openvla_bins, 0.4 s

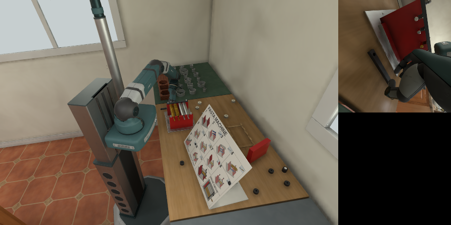R -2 -48 1424, -38 78 50, 13 58 -80, 10, tips 18 29 107, 17 65 108, 6 43 74. Base. Camera 865, -8 -78 -62

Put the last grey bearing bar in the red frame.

130 141 138 127 128 129 25 128 128 128 128 128 128 128 128 128 128 128 128
